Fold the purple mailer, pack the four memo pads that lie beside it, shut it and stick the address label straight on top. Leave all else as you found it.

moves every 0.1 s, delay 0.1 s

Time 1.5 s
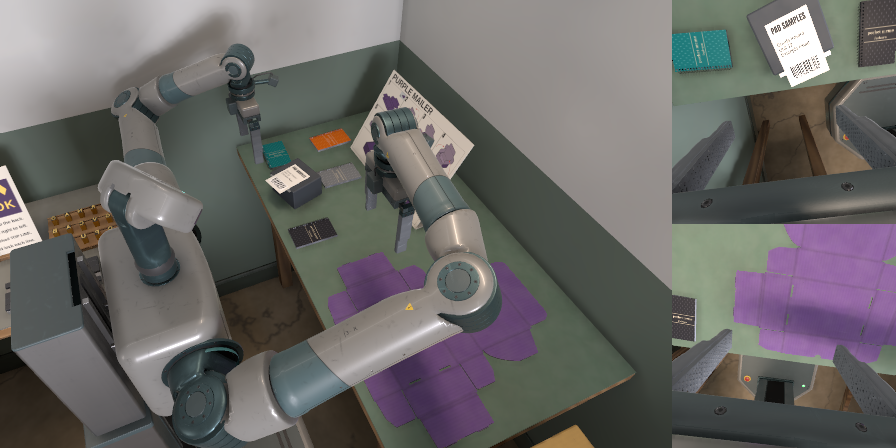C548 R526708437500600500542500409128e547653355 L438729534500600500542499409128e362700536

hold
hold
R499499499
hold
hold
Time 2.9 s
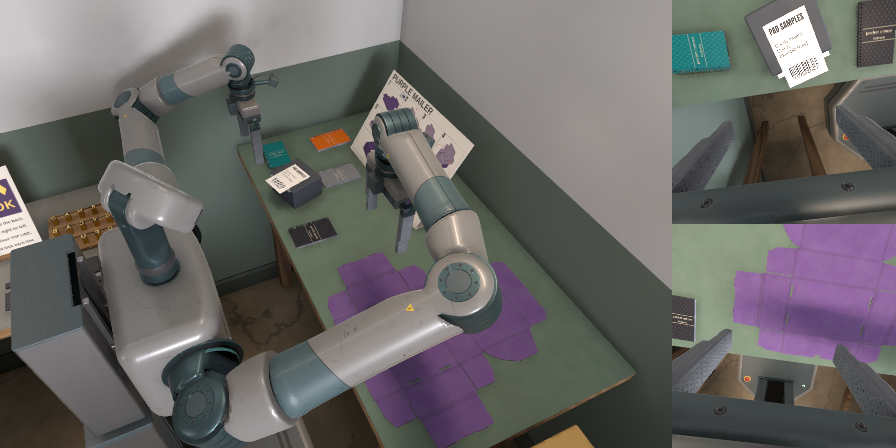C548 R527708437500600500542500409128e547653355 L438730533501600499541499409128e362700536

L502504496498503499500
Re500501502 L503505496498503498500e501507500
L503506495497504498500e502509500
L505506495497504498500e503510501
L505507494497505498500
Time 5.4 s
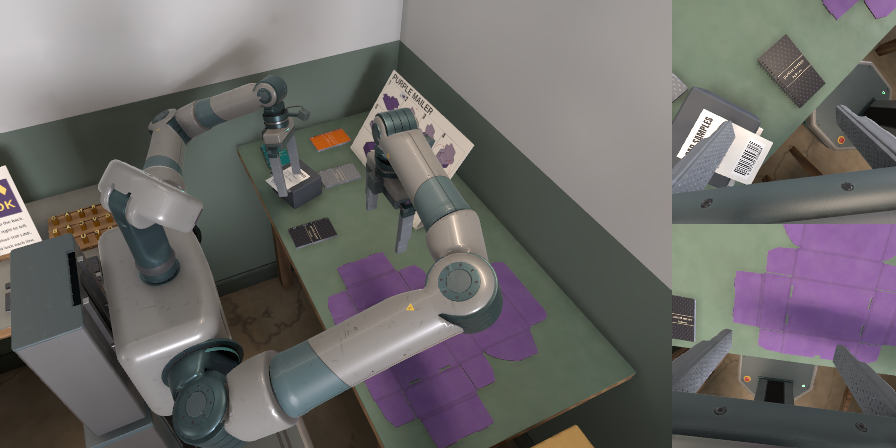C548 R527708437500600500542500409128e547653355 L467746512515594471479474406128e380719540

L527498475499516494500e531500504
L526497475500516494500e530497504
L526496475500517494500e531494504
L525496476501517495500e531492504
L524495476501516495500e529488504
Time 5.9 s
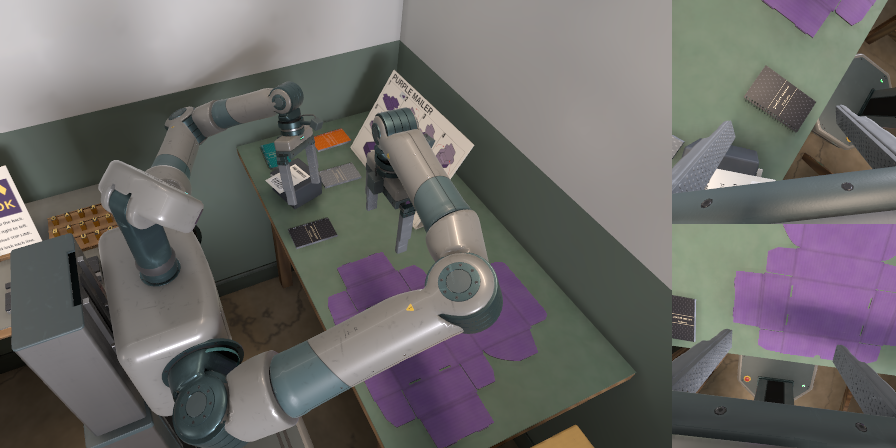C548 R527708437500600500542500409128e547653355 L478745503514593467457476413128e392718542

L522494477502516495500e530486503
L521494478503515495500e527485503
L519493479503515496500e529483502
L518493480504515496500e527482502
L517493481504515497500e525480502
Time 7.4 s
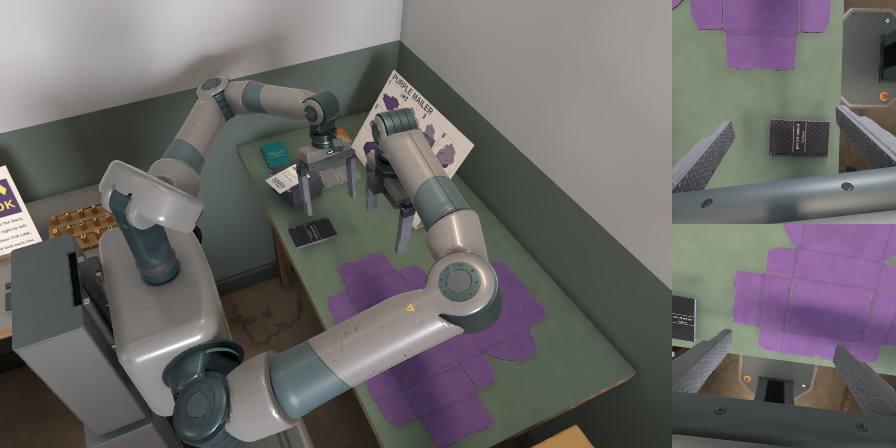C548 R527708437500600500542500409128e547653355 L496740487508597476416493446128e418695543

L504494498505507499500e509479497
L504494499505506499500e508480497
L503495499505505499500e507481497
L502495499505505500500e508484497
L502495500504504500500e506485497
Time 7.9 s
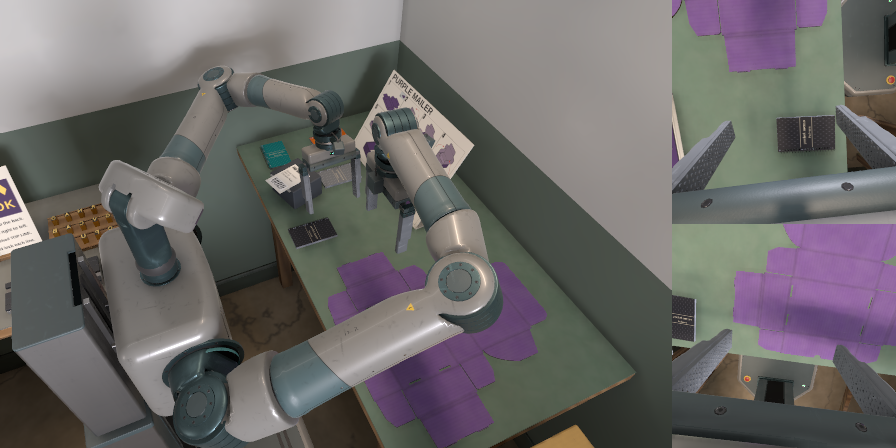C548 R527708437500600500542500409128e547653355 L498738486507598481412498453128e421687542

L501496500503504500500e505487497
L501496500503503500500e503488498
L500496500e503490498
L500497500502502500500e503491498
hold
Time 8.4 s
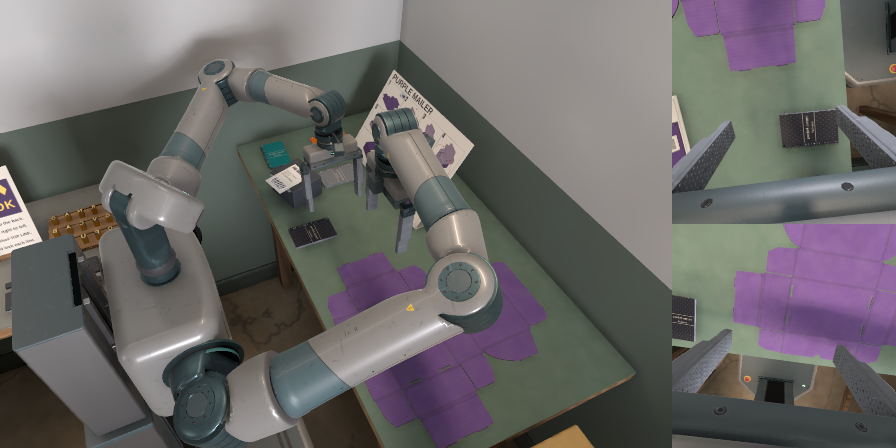C548 R527708437500600500542500409128e547653355 L498737487506599485410499457128e422681541

hold
L500498499501501499500
hold
hold
hold
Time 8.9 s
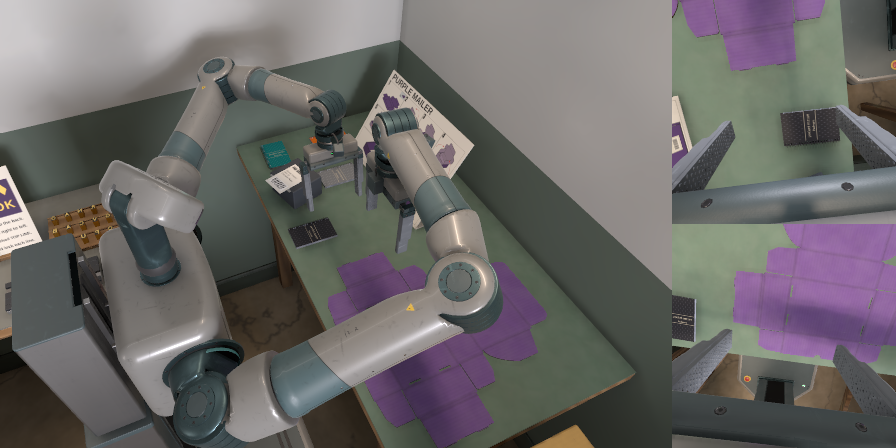C548 R527708437500600500542500409128e547653355 L498736487506599486409500458128e422680541

hold
hold
hold
L499498497
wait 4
R512511485500500500486 L510507482
R526522471500500500471 L520515465500500500495
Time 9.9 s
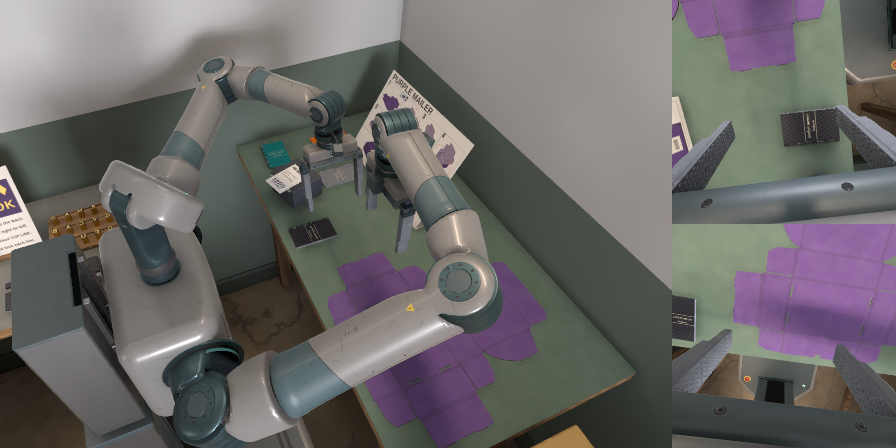C548 R527708437500600500542500409128e547653355 L498736487507599486409500459128e422680541

R538532458 L529522448
R544537452500500500486 L533525441500500501497e562501480
R544537452 L534526439
R543537453500500500486 L533526440500500500497
R542537453 L532526441
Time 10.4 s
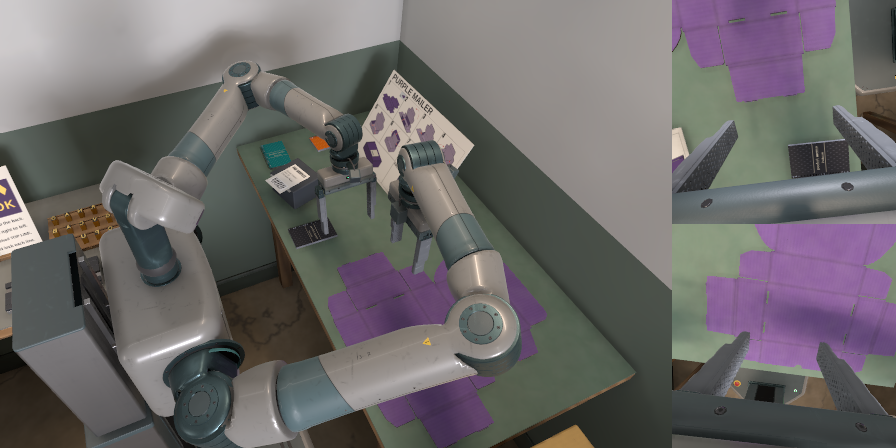C548 R540719424500600500542500409085e554662341 L508744470505599487409499459120e441680536

R543538453500500500485e509530451 L533526441
R544538452e506528452 L533526440
R544537452500500499486e503525454 L534526440500500499495
R544537452 L533526440e557512456
R543537453500500499485 L533526440e554512454
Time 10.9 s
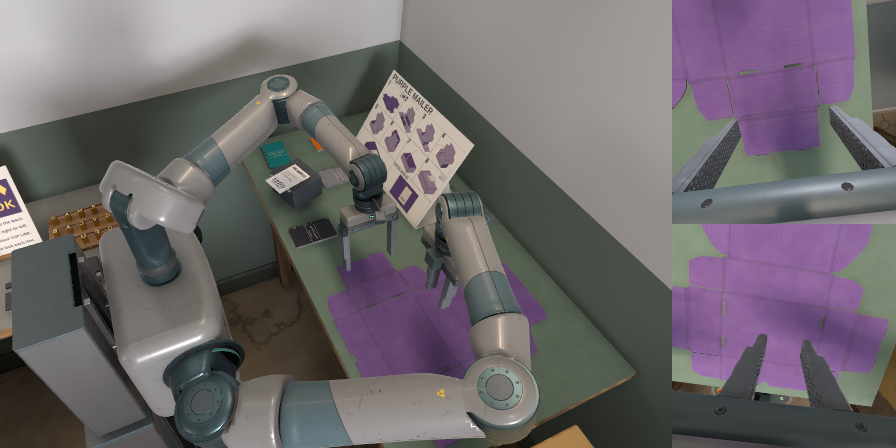C548 R559735405499600500542500409042e557674318 L523755446505599487409499459112e470684520

R543538453 L532528441
R544537454500500500486 L531532445
R544537453 L523539458
R543538454500500499487 L515545473499500499497
R541541456 L506544487
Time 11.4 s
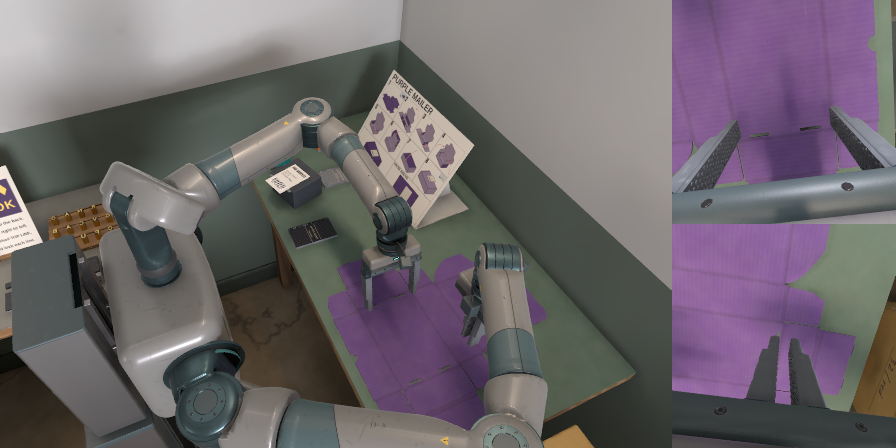C548 R575748389499600500542501409013e557683306 L535766427505599487409500459112e485689506

R537544460 L501537496
R527548471 L499524499e501515498
R516549482
R507538492e501515501 L498512500500500501500
Re501508502
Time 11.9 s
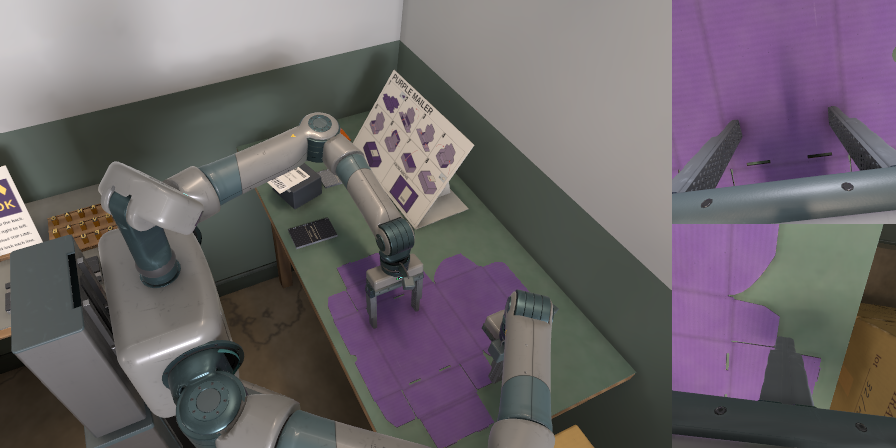C548 R588765375500600501542501409000e555693296 L537777423506599486409500458109e487696503

hold
R500501500
hold
hold
R499511499500501500500
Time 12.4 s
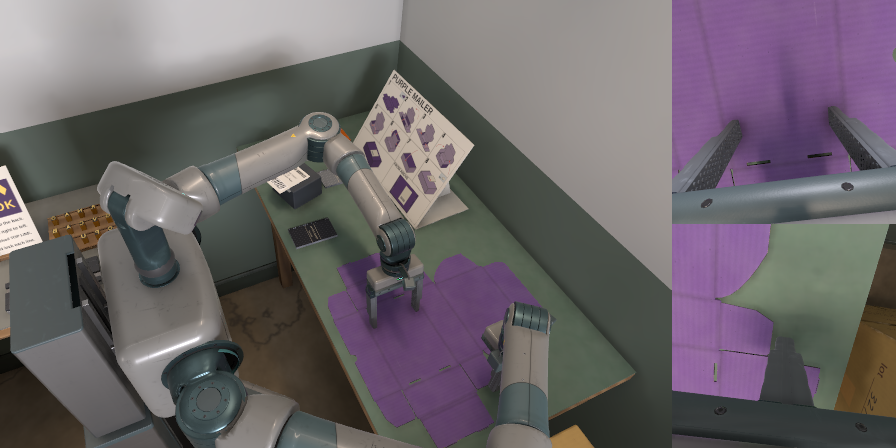C548 R589771374500600500542500409000e555695296 L537777423506599487409500458109e488696503

R498520499
R497523499
R497517502
R497508506
R496503509
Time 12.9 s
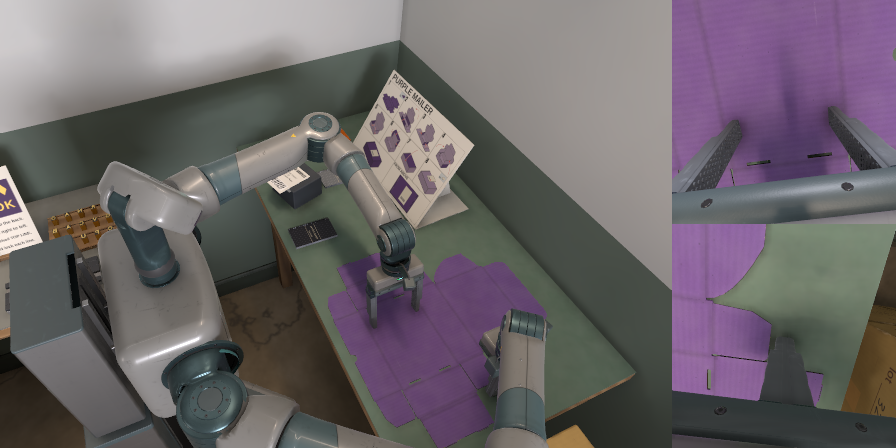C548 R588777374500600500541500409000e555698296 L537777423506599487409500458109e488696503

R496500509
R497497507
R498492505
R498485505
R497478507
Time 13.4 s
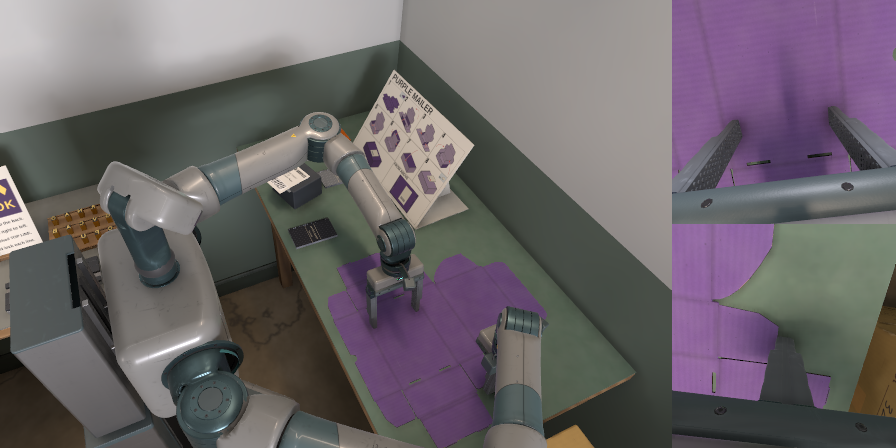C548 R587778376500600500541500409000e556698298 L537777423506599488409500458109e488696503

R495472511
R493469516
R490469522
R488474528
R485481534
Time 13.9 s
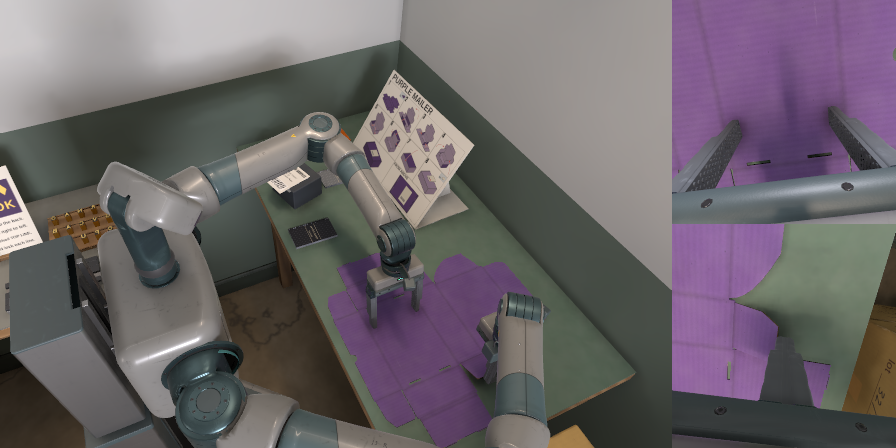C548 R586768379500600499541499409000e556693300 L537777423506599488409500458109e488695503

R483490539
R482500543e507498533
R482508542
R483510538
R485515533
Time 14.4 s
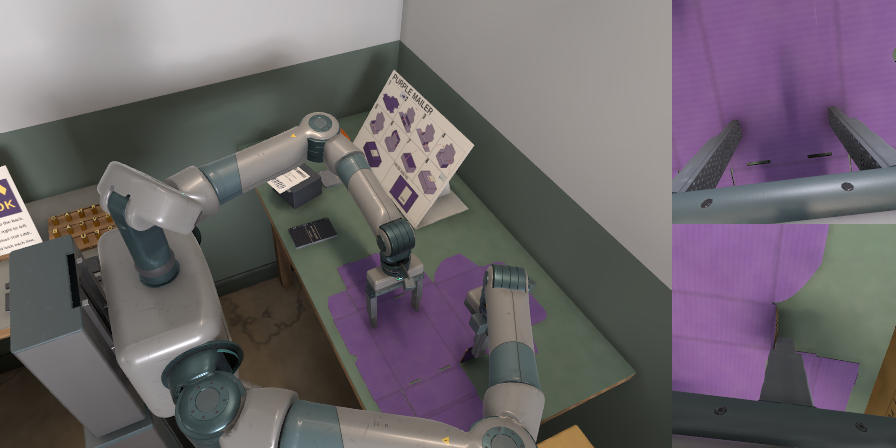C548 R580764393500600500541500409000e559691311 L537777423506599487409500458109e488696503

R487521528
R490525522
R493526516
R496522510
R498516505
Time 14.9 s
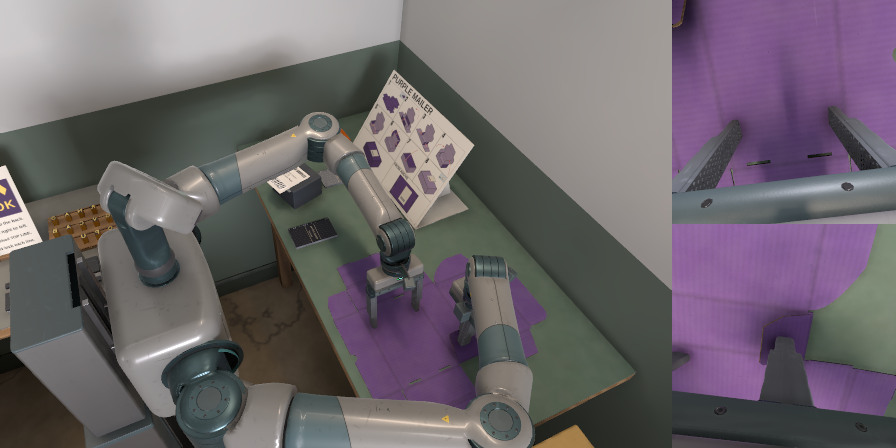C548 R575771403500600500541500409000e560695320 L537777423506599487409500458109e488696503

R499509502
R500502500
R500487500
R499470499
R497452497
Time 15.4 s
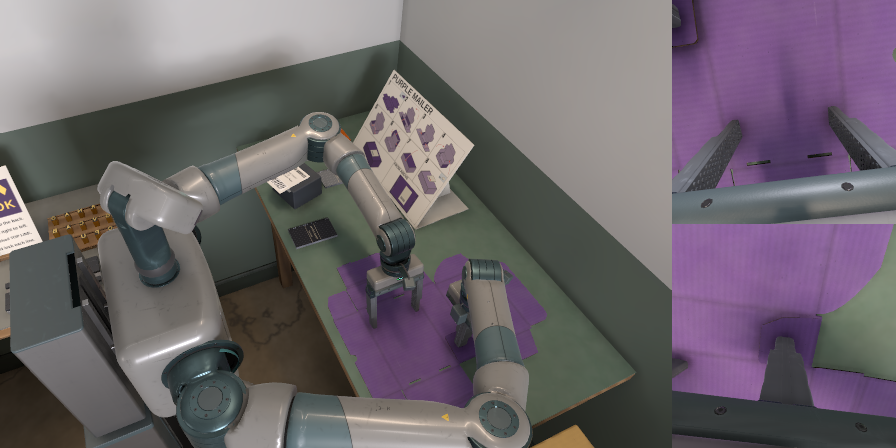C548 R575775404500600500541500409000e560697321 L537777423506599487409500458109e488696503

R493444492
R484454477e496474478
R473470462e493481462
R465489450
R461501444
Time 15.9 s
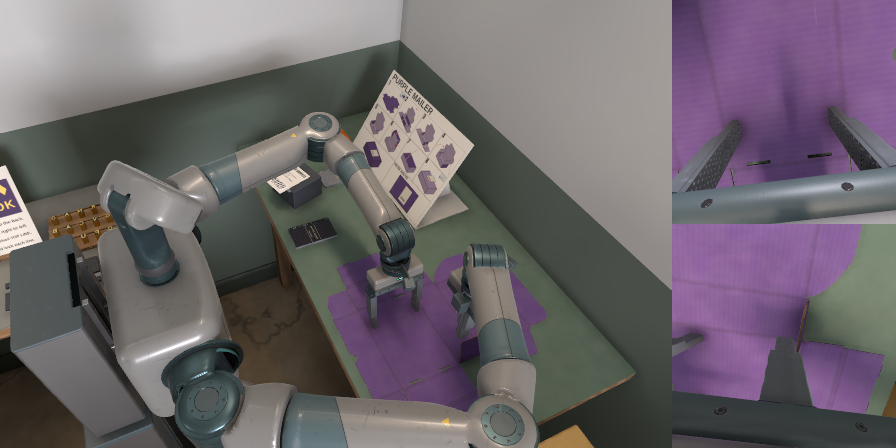C548 R571758399501600501541500409000e559688314 L537777423506599487409500458109e488695503

R460510443
R459516443
R459520443
R459522444e479510446
R460522444e476511446
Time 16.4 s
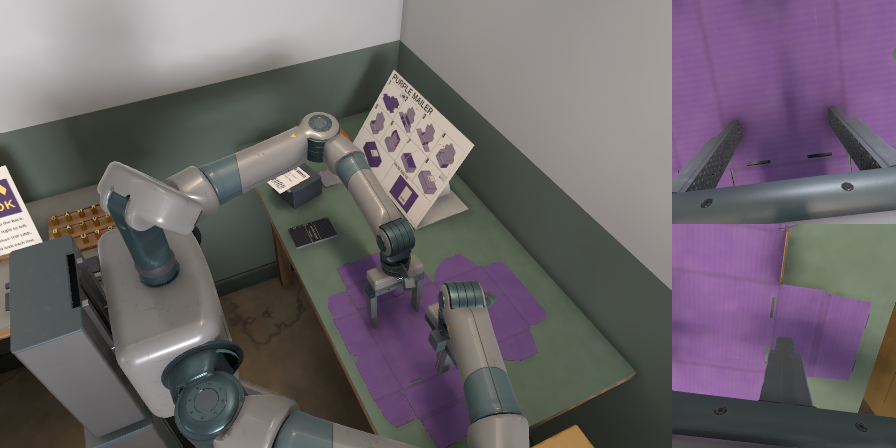C548 R557761377501600501541500409000e554689292 L537777423506599487409500458109e488696503

R459523445e474510448
R461521447e472513449
R465519452
R475514466
R485508481
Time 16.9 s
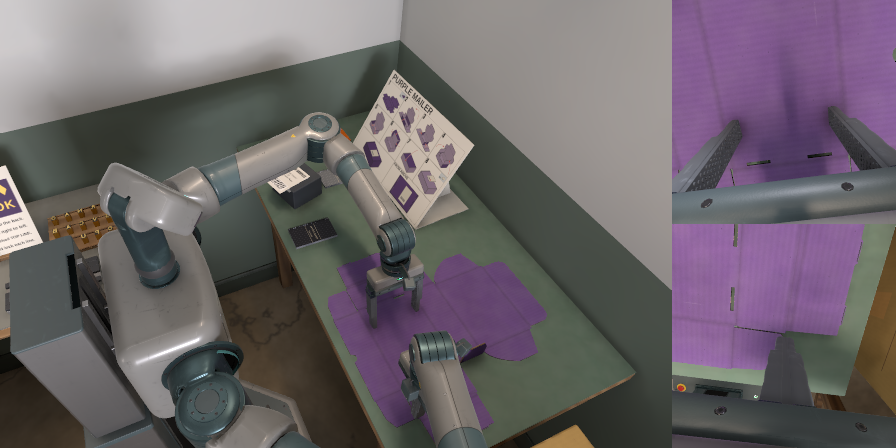C548 R542769356501600501541500409000e544694271 L537777423506599487409500458109e488696503

hold
hold
hold
hold
R500511500
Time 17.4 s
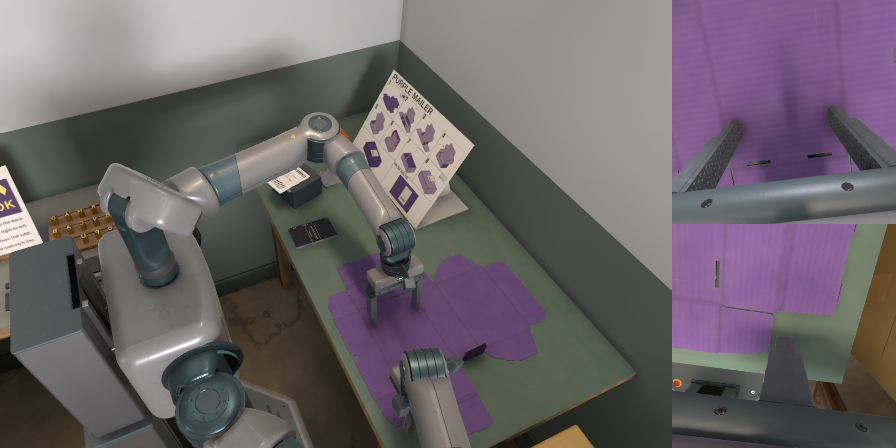C548 R539771351500600501541500409000e541695267 L537777423506599487409500458109e488696503

R500521501
R499523502
R499517503
R497509507
R496504510
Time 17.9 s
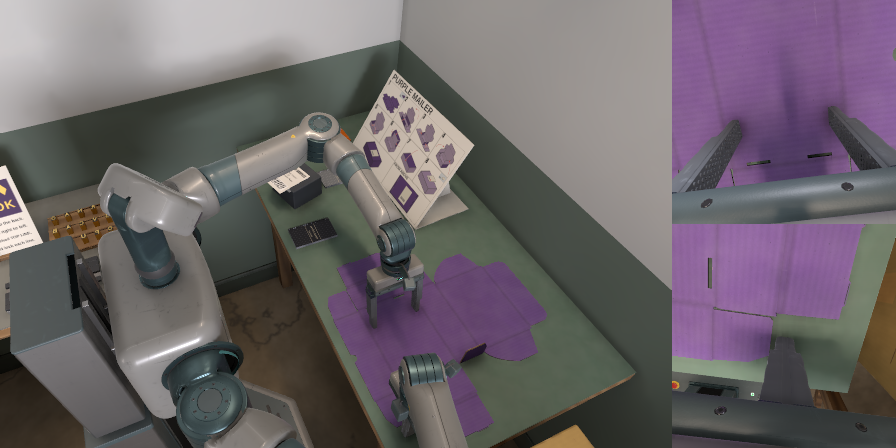C548 R539777352500600500541500409000e542698267 L537777423506599487409500458109e488696503

R496500510
R497497508
R498492505
R497486506
R496478508
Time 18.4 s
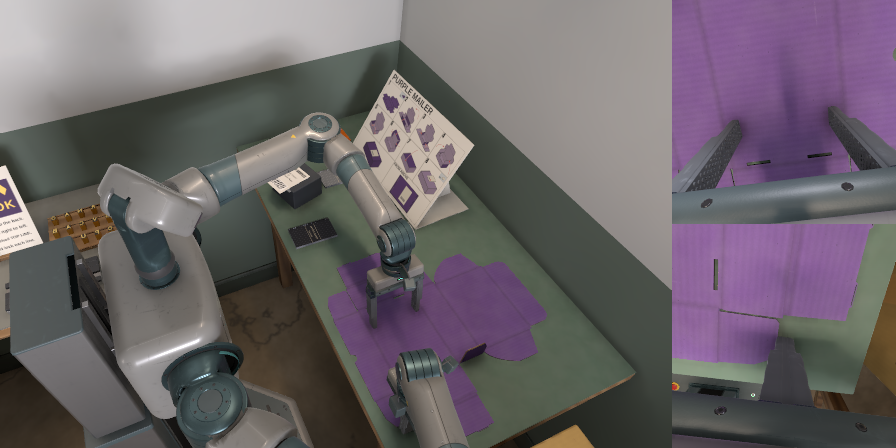C548 R538777353501600499541499409000e543699270 L537777423506599488409500458109e488696503

R495472512
R493469517e508483515
R490470522e511483521
R488475529e515485528
R486482534e517487533
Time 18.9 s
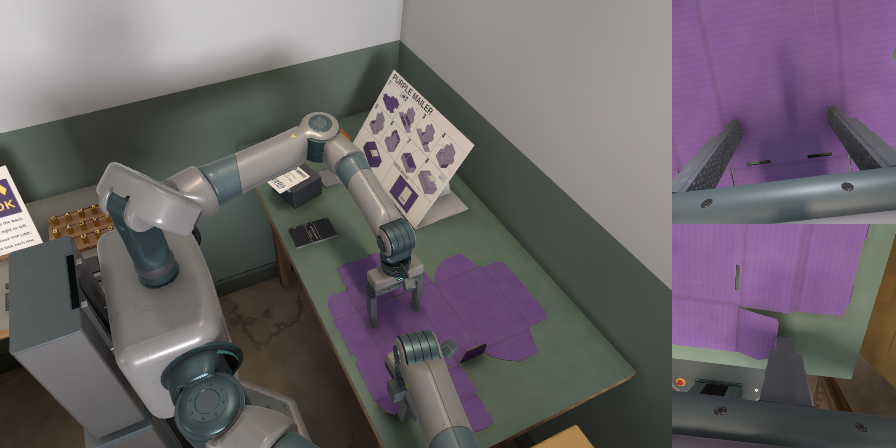C548 R536765358501600499541499409000e547692276 L537777423506599488409500458109e488695503

R483491539
R482499541
R482504540
R483509537
R485516533
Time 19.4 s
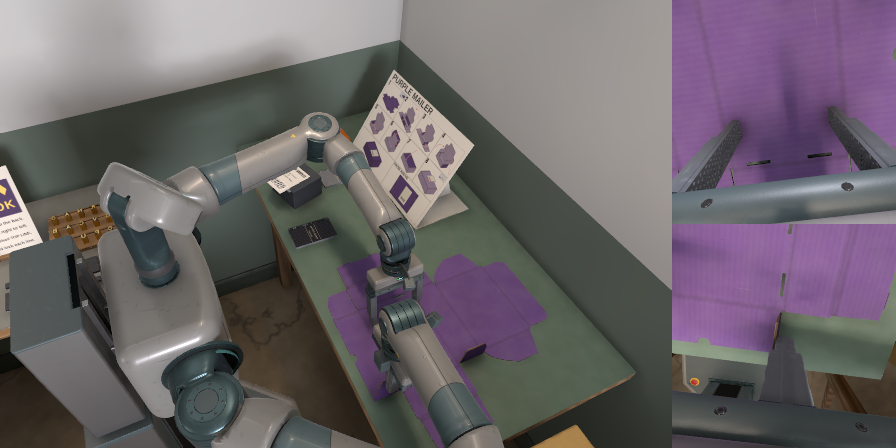C548 R530764371500600500541500409000e553690289 L537777423506599487409500458109e488696503

R488521529
R490526522
R493526516
R495522509
R498516505
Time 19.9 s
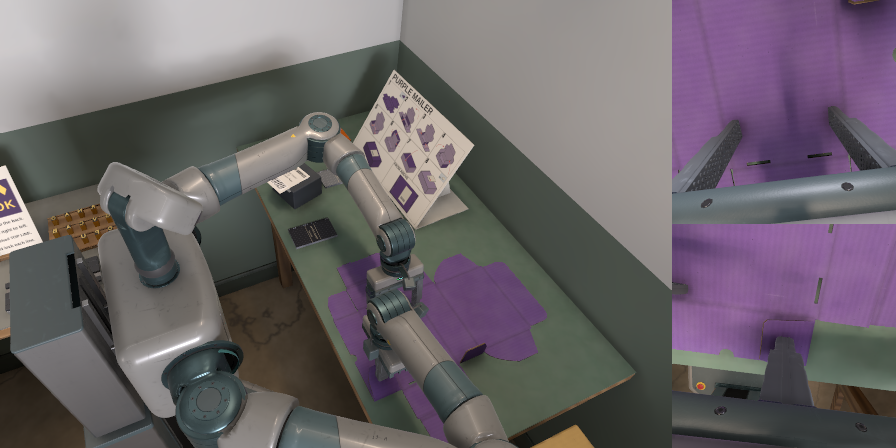C548 R525772381500600500541500409000e557695302 L537777423506599487409500458109e488696503

R499509502
R500501501 L498509500
R500486500e500488500 L499498501e500507501
R500469500500501500510 L499485503499497501483
R503454502500507501509 L502477514499487501500e493485508
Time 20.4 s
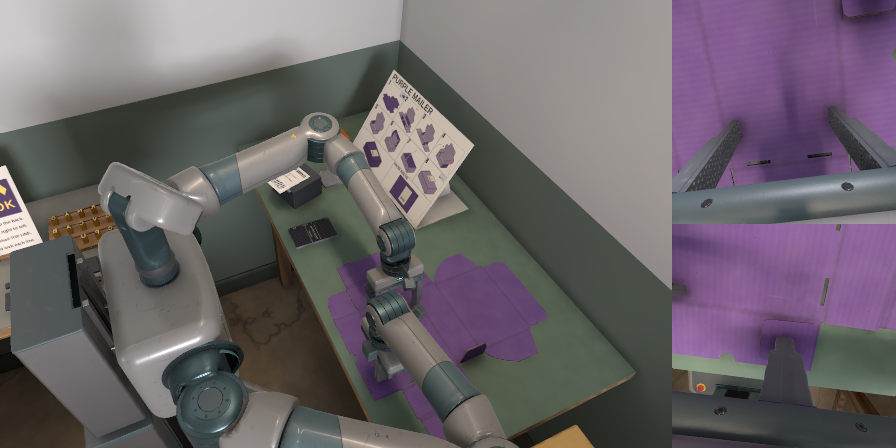C548 R525774382500600500541500409000e558697304 L537777423506599487409500458109e488696503

R507448505501515503522 L505473527500475502479
R513459508502525505500 L508477538501465503500
R518474511502534507520e497490490 L509486544502460504482
R523490513503540508500e497498491 L511492547502457504500
R525499515503543508514 L511496547502457505482
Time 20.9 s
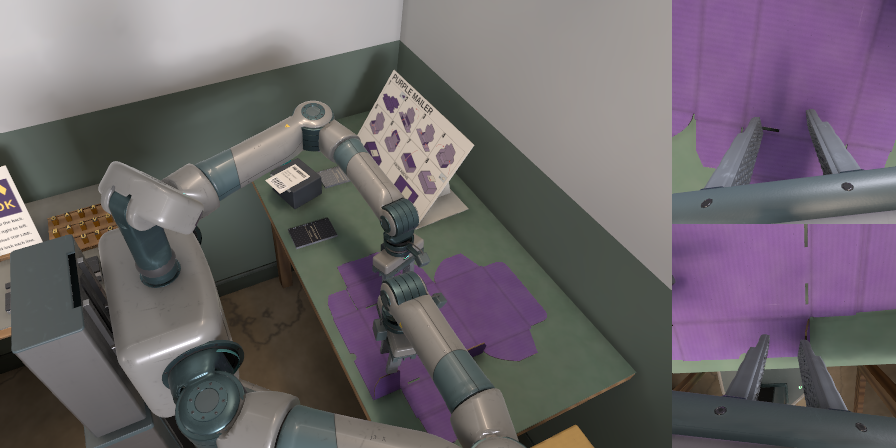C548 R530759384495600503516503401037e556688301 L539769435507599490430498429056e484690507

R526502515503545508500 L511496547502456504500
R526503515503545508515 L510496547502457504482
R527503515504545508500 L510496547502457504500e491495509
R527503515504545508514 L510496547502457504487e493495507
R527504515504545508500 L510497545502456504500e493494506
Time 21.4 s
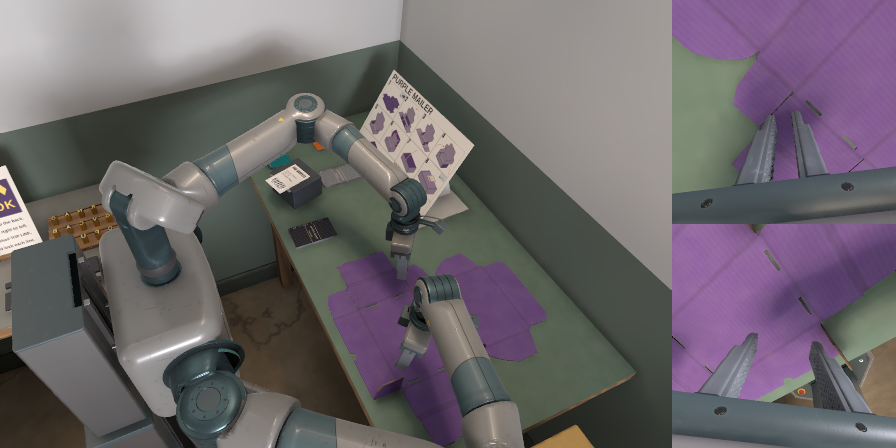C548 R540759390488599512457505410079e556690298 L543768453505600496481497402006e479688512

R527505515504545507515 L509500542502457504495
R527511515503544507500e499508496 L506508533503460504500
R526519515503541507500 L504513523502465504500
R520533511503531505500 L501513512502475503500
R512544507502519503500 L500508506501486501500
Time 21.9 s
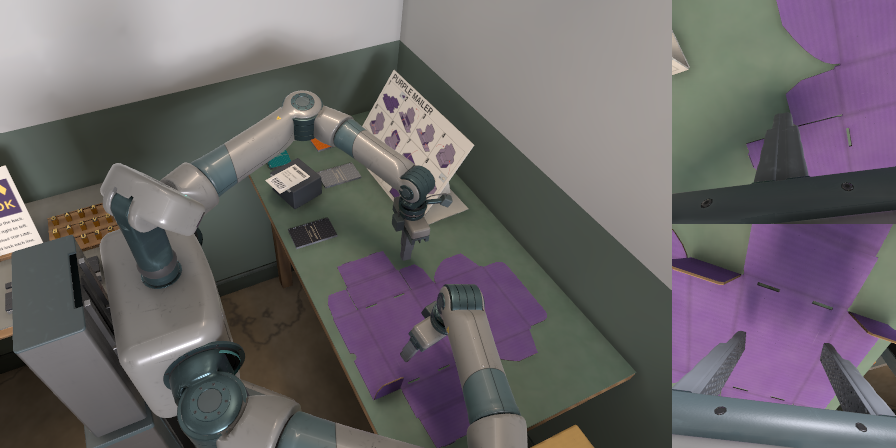C548 R551765396488596523412501452095e555694296 L546770467500600499537500407000e477688514

R505546503
R501539501
R499525500
R499513500 L499500500
R499509500500500500500
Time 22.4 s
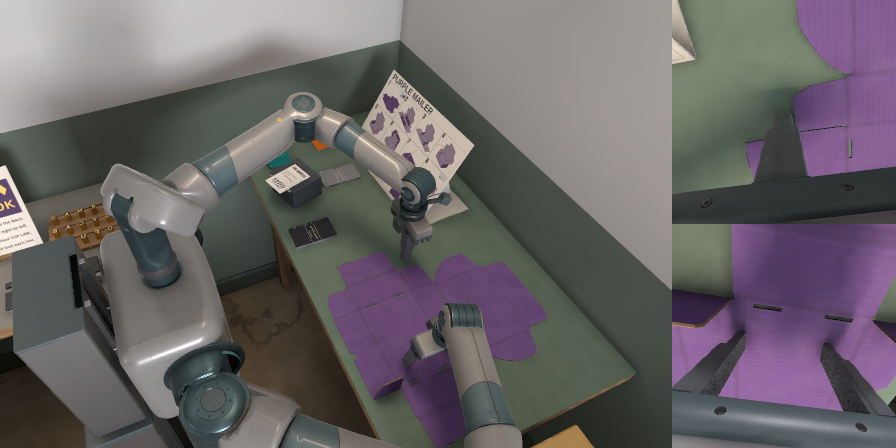C548 R553777397489596525409500459095e555701296 L546771467500600500541500409000e477689514

hold
R499509500
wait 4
L500500501
hold
hold
L500511502
L501521502500501500500
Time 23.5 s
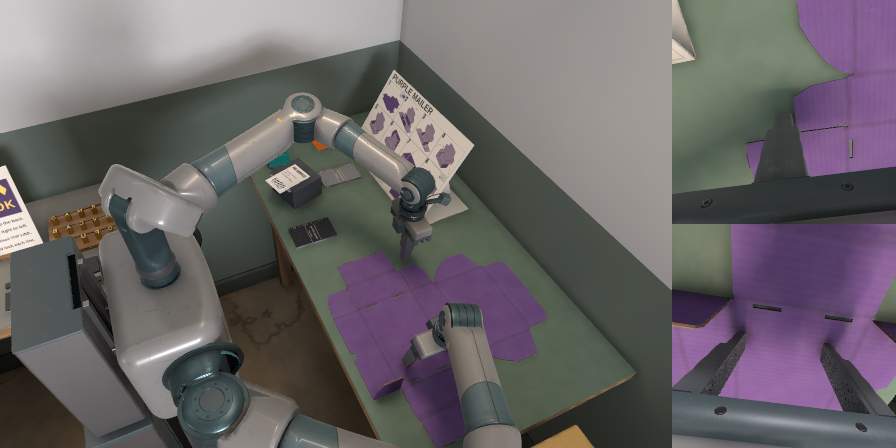C548 R553777397488596525409500459095e555701296 L546771467500600500541500409000e477689514

L501523501
L502518498
L503509494
L503504491
L503501491
